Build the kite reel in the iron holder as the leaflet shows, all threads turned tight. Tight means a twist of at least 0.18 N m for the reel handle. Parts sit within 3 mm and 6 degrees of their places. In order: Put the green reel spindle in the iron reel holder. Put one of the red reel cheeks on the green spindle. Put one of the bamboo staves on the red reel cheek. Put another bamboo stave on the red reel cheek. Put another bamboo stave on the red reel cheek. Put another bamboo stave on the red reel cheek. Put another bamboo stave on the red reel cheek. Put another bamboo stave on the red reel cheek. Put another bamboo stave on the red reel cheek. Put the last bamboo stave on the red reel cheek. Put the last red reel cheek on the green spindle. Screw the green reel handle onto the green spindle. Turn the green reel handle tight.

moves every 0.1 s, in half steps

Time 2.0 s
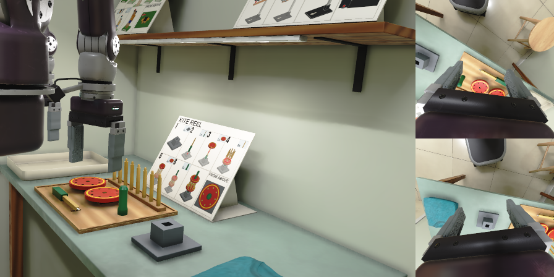C509 R449551441500600501413500550094e446429415 L398550500500600501413500550094e382435464

R500498498 L500498498
B502503497
B508509491
B515518482
B523527473
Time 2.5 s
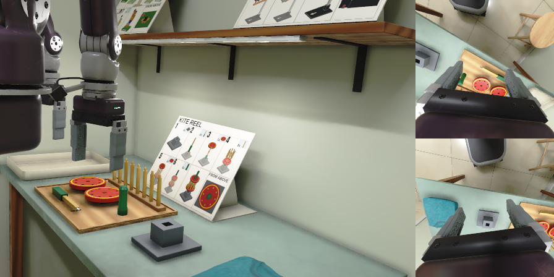C509 R450551444500600501415499553094e446429418 L401550505500600501415500553094e383435470

B529534465
B535541458
B539545454
B542547451
B543548450
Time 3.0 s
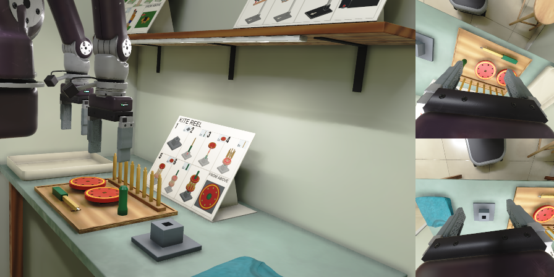C509 R452551464500600501426500567094e443429437 L413550533501600501425500567094e390435498

B542547451
B539544454
B536541457
B530535464
B524528472
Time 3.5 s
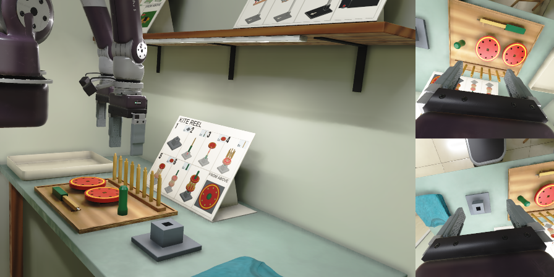C509 R457551482500600500437500578094e444429457 L430550556501600500437500578094e402434526

B516520480
B509511489
hold
hold
hold
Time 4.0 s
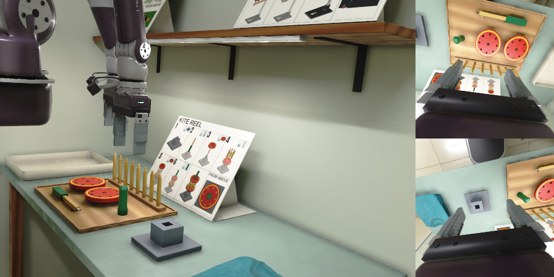C509 R458551484500600501439500580094e445428462 L433550558501600501439500579094e405434532

hold
hold
hold
hold
hold
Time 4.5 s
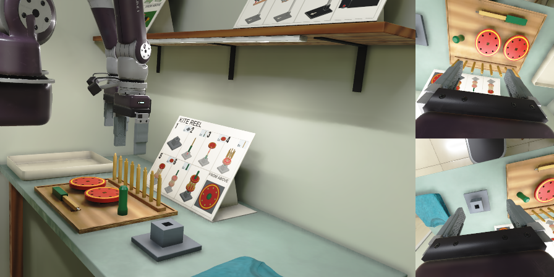C509 R458551485500600500439500579094e445429462 L433550559501600500439500579094e405435532

R522490478506480501500 L479514494509520507460
R546480459510458503500 L459532494516540514460
R555478450512450503500 L453536491516548518464
R555478450514450503500 L453536491516548518500
R553478452514452501500 L453536493514548521500
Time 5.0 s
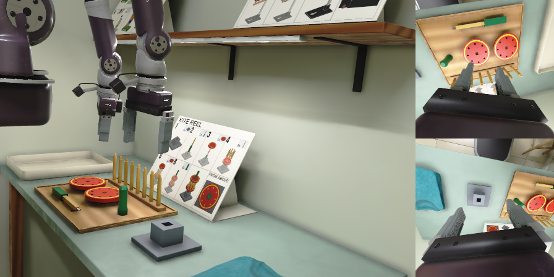C509 R471546474496599511414491550094e452426450 L422559558489598515473483595050e407438531

R551478452514452499500 L453534493512546523500
R553478452514452497500 L451534493513546525500
R555476452514452497500 L451536493513546527500
R555476452514450495500 L451536493511546527500
R554478454516452494500 L453534495509544529500
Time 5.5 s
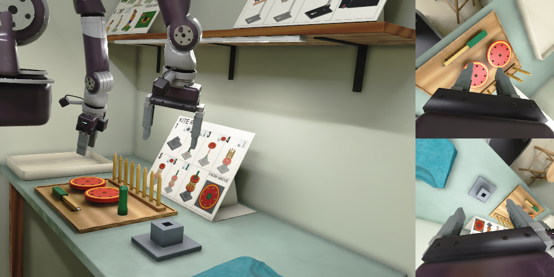C509 R486540461491597522401490504094e456425435 L410570556476592532520473594050e410449527

R554478454516452494500 L453534495507542531500
R555476452515452492500 L453536493506544534500
R553478452517454490500 L455540493504542534500
R550480455517456490500 L457544494504540534500
R529486473509474493500 L464550498504538534500
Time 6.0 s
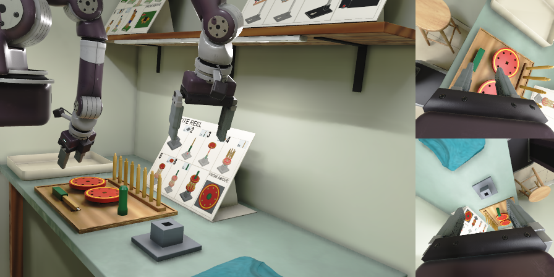C509 R500534449487594532407500462094e463427424 L398581554463581547561483577050e415464525

R509494491 L472560499502536534500
L484570500501532532500
L492570501501526528500
L496544500500516518500
hold
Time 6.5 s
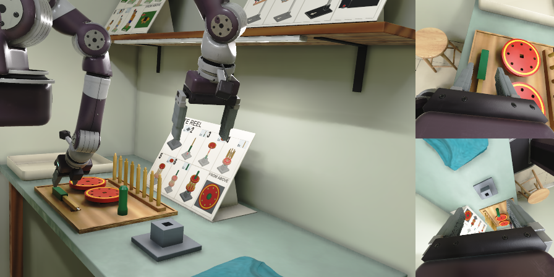C509 R501534449487594532408500461094e463428423 L395596555456570556578500562050e421487522

hold
hold
L498500500
hold
hold
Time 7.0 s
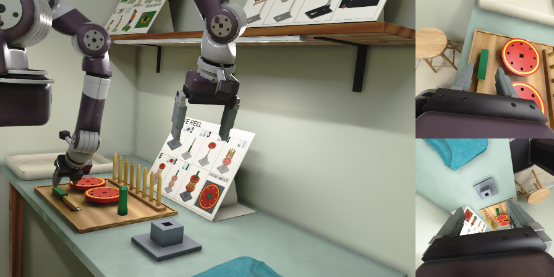C509 R501534449487594532408500461094e463428423 L395596554456571556579500562050e421487522

hold
hold
hold
R496496500 L496498500
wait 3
L496524498
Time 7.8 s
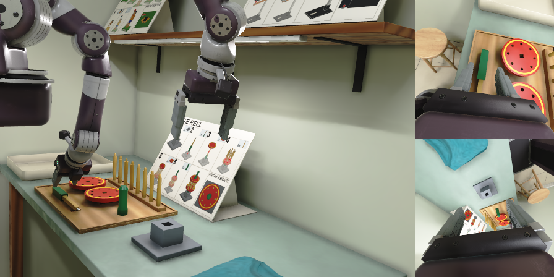C509 R500534449487594532408500461094e463427423 L395596555456571556579500562050e421487522

L492548497
R496498500 L492552497
L496542498
L498522498
hold
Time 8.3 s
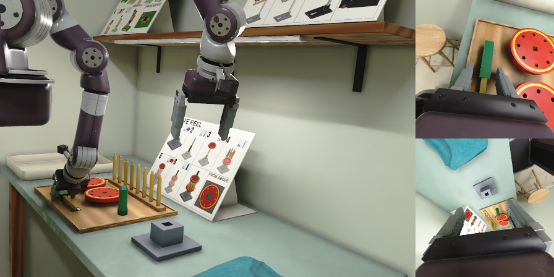C509 R500534449487594532408500461094e463427423 L394607554456570556579500562050e420498522

R498498498
L500498500500500498460
L500500500500500498460
L498500500500500500464
hold
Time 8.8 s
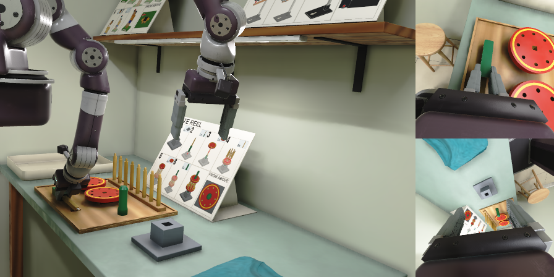C509 R500534449487594532408500461094e463427423 L394607554456571556579500562021e420498522

L498492500
L502454498500500498500
L507414493497500494500
L526410477489500487500
L546426461482498480500
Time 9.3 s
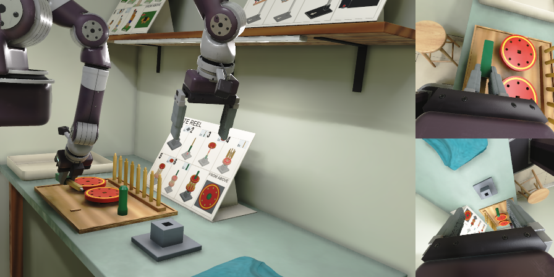C509 R500534449487594532408500461094e463427423 L399591551463577552579497561021e421481521

L559440452477498474500
L567448449475498472500
L571454448473498473500
L573456446471498473500
L573460444471498473500
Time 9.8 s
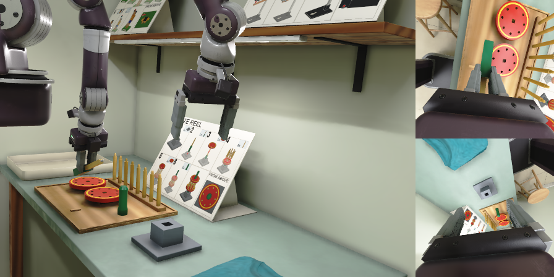C509 R500534449487594532408500461094e463427423 L418578536484594531577491564021e418457515

L574464442471500473500
L578468440471500475500
L578470440469500475500
L580472437469502475500
L580474437469502475500
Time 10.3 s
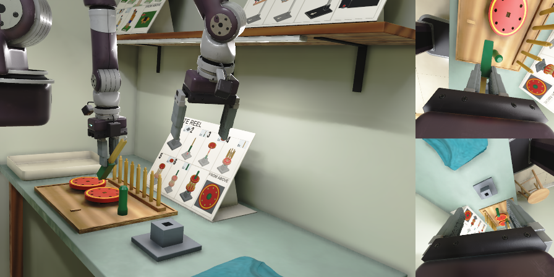C509 R500534449487594532408500461094e463427423 L440570520507600506575491566021e420445511

L578478438467502475500
L578480438467502475500
L576482440467502475500e514504501
L576484440467504475500e512514503
L574488440467506477500e517524504
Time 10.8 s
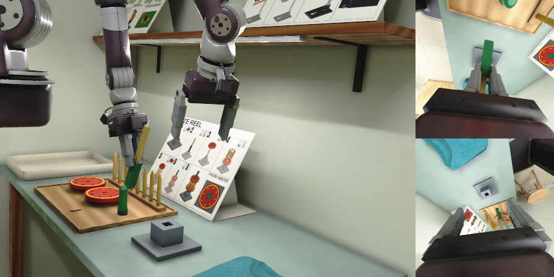C509 R500534449487594532408500461094e463427423 L461565503528593477575494566021e426444511

L572492442465506477500e521532506
L571496444465506477500e521542506
L569498447468506479500
L565502449468506479500
L558510456468506479500
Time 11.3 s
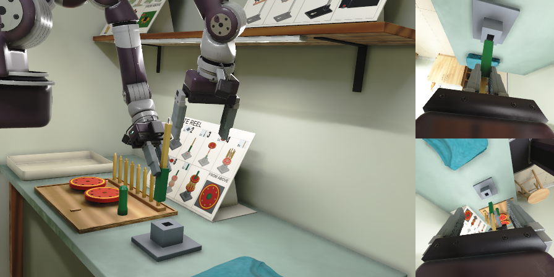C509 R500534449487594532408500461094e462428423 L480566488541576449578499562021e432456511

L536532474480504486500
L511548493
L498534500
L496512502
hold
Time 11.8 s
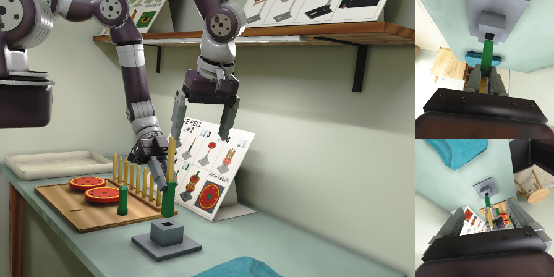C509 R500534449487594532408500461094e462428423 L484573486543571445579499561021e436467512

hold
hold
L498498500498500500500
hold
hold
hold
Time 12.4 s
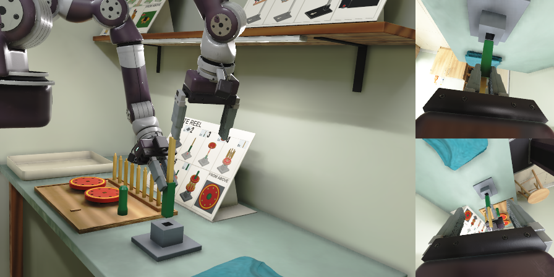C509 R500534449487594532408500461094e462428423 L484573486543571444579500561021e436468513

L498510498500500498500
L500524498
L500530498500500498500
L498530500
L498536500
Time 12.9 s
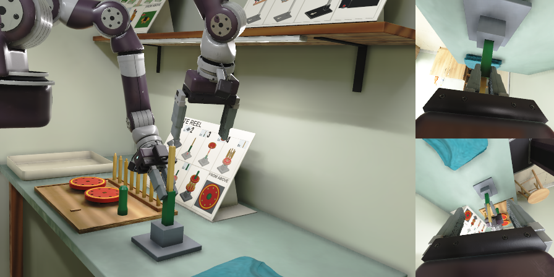C509 R500534449487594532408500461094e462428423 L484580486544570444579499561021e437474513

L496546500
L496540500
L498528500
L498514500
hold
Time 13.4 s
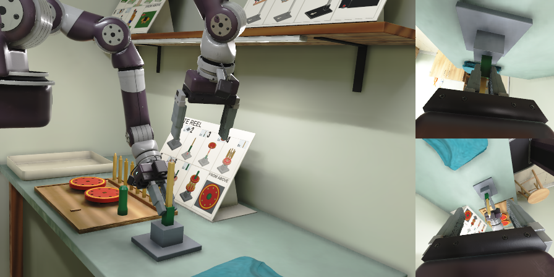C509 R500534449487594532408500461094e462428423 L484589486544570444579499561021e437483513

hold
L496498500500500500529
hold
hold
hold
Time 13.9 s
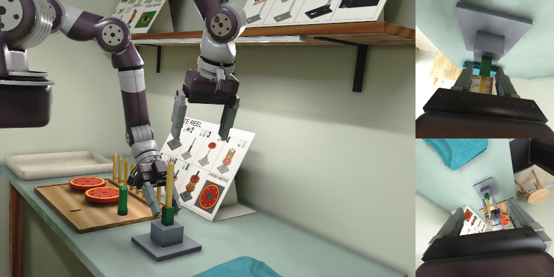C509 R500534449487594532408500461094e462428423 L484589486544570444579499561050e437483513

L494492505
L479466526500498500500
L461442550500492502500
L456452557503476512500
L461478550506458519500
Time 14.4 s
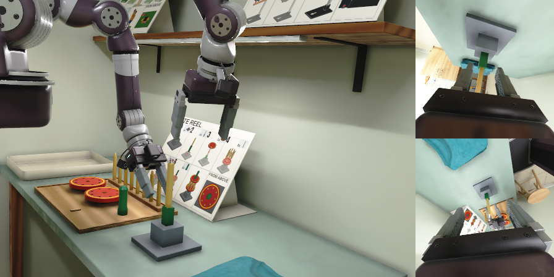C509 R500534449487594532408500461094e462428423 L477580496547574451570502571050e434472519

L469492545506448521500
L472498543506446519500
L472500543506444516500
L473500545505442510500
L473498547503440506500
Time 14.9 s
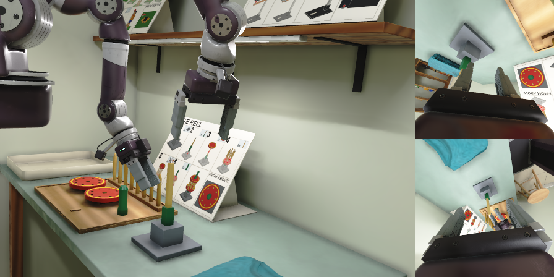C509 R500534449487594532408500461094e463428423 L470580508555582481524506597050e431464517

L473496547502440502540
L473494545502440498540
L470494543500442496530
L471492545499442492500
L471492545499440488500
